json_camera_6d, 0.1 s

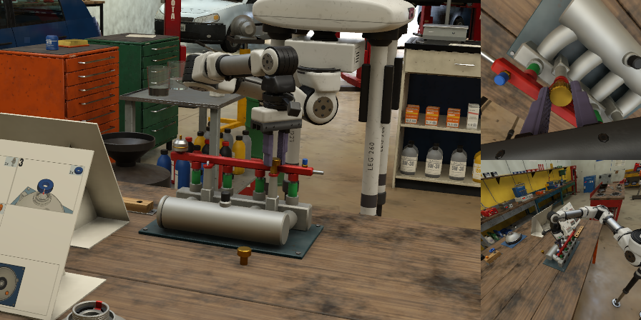R 77 0 1658, -4 97 24, -82 11 -57, 27. Base. Camera 575, 4 -97 -24
{"arm": {"position": [0.077, 0.000, 1.658], "rotation": [0.576, 0.221, -0.787, -0.817, 0.109, -0.566], "gripper": 0.027}, "base": [0.000, 0.000, 0.000]}

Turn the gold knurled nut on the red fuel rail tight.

{"arm": {"position": [0.077, 0.000, 1.658], "rotation": [0.195, 0.247, -0.949, -0.980, 0.010, -0.199], "gripper": 0.000}, "base": [0.000, 0.000, 0.000]}
